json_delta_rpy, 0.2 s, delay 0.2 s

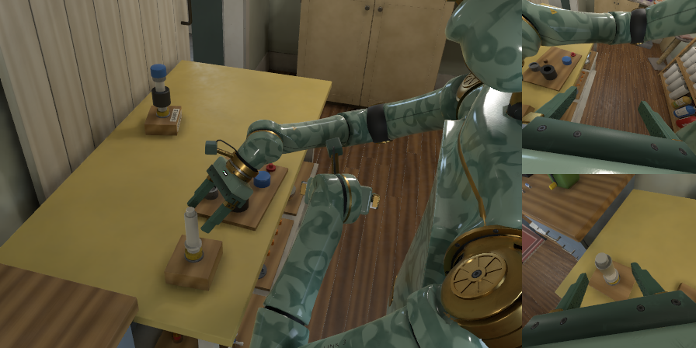R 566 -107 152, 51 50 -70, 70 -72 0, 77. L 279 -146 260, 5 -81 -58, -100 -7 0, 110. Base. Camera 183 651 894, 25 -76 -60, -95 -32 2

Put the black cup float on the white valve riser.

{"right": {"position": {"x": -3.5, "y": -45.4, "z": -13.4}, "rotation": {"roll": -0.6, "pitch": 0.0, "yaw": -4.3}}}
